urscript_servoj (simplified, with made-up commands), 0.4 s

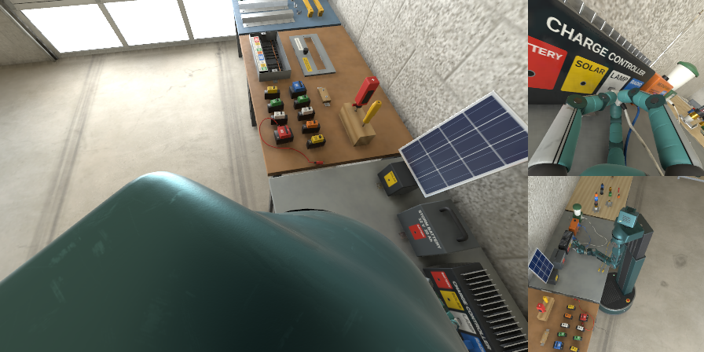R joints 65 -6 88 92 -32 -8, 325 -429 51, 30 -95 -4, -95 -30 9, 4, tips 0 -8 150, 10 6 150, -10 6 150. Torso joints 646. Base. Head 41 64. Camera 75 42 720, 33 29 -90, 66 -75 0
servoj([1.1305, -0.0990, 1.5336, 1.6118, -0.5615, -0.1480])
rq_move(249)
set_thumb([0.000, -0.008, 0.150])
set_index([0.010, 0.006, 0.150])
set_middle([-0.010, 0.006, 0.150])
set_torso([0.646])
set_base([0.000, 0.000, 0.0000])
set_head([0.7227, 1.1204])

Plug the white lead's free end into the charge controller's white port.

servoj([1.1359, -0.0741, 1.5038, 1.6071, -0.5826, -0.1544])
rq_move(213)
set_thumb([0.000, 0.004, 0.143])
set_index([-0.028, -0.007, 0.117])
set_middle([0.029, -0.007, 0.116])
